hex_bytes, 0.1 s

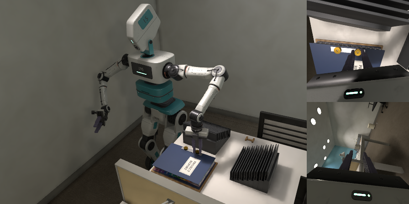R -531 1043 1508, -11 0 -99, -6 100 1, 40. L 157 1071 1210, 0 100 0, 94 0 -35, 25. Base. Camera 1891, -5 50 87, 99 11 0

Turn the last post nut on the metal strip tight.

800800800800800800B0A8008008008028006D3B0F800800800
